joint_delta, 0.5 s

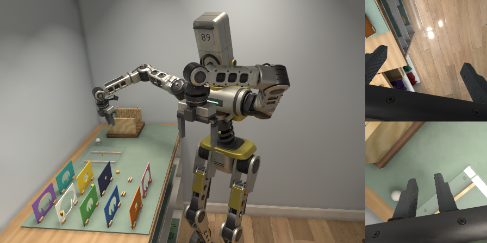R joints 49 105 -69 79 -82 86 155, 198 -652 158, -25 0 -97, 0 100 0, 26. L joints 135 26 -121 66 -51 99 -147, 499 197 431, 0 0 -100, 0 100 0, 110. Torso joints 441. Base. Camera 1159 674 860, -71 -57 -41, -61 79 -4

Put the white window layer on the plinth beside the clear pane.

R500499501499499500501500 L501503500504499500501500 B500500657
